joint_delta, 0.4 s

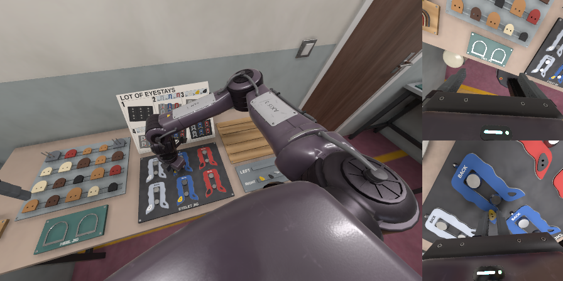R joints 87 18 -109 92 -70 -4 43, 450 -48 21, 0 0 -100, -87 -49 0, 15. L joints -22 131 22 108 -71 34 129, 446 362 273, 0 0 -100, 0 -100 0, 110. Torso joints 797. Base. Head -31 53. Camera 120 -37 632, 51 -32 -80, -52 -85 0

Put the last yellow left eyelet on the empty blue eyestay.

R498501498499503498498492 B500500500
